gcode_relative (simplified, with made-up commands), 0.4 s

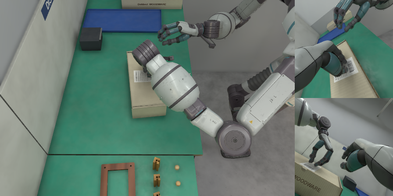R 593 -43 980, 85 20 -50, 48 14 87, 17, tips 22 51 153, 29 88 155, 6 88 155. L 671 93 912, -1 2 -100, -12 99 2, 12, tips 21 -42 153, 30 -74 155, 6 -74 155. Base. Camera 673 900 1790, 0 -59 -80, -100 0 0

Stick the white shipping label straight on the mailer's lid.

T1 G91 G1 X0.0 Y0.0 Z0.0 A0.0 B0.0 C0.0 S16.6
T2 G91 G1 X-20.7 Y-2.6 Z-5.7 A0.0 B0.0 C0.0 S12.6
